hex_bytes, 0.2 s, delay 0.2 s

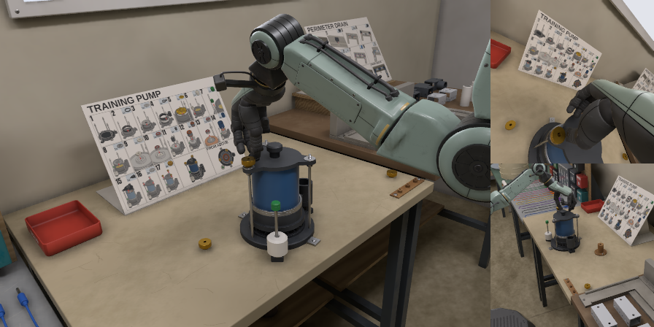R -8 312 776, -1 100 0, -28 0 96, 30, tips 15 35 147, 31 84 150, 8 84 149, -13 49 80. Base. Camera 516, -2 40 91, 100 6 0

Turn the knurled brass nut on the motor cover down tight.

8747AD802800800800A4D8257E5802800800800800800800800800800800800800
